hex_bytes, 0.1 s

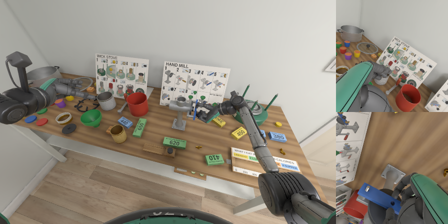R 140 490 497, -92 5 40, 3 100 -5, 10, tips 17 29 107, 18 64 108, 6 45 63, -10 43 56, -22 42 51. L -303 282 387, 58 57 58, 71 1 -71, 96, tips 15 12 123, 21 -106 124, 4 -106 125, -13 -107 122, -28 -104 102. Base. Head 0 46. Camera 649, 0 72 70, 100 0 0

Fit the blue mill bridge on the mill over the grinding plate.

7FE807803800800800FFF7F87B98197F284E82E800800800800800800800800800800800800800800800000800800800800800800800800800800800800800800800800800800800800
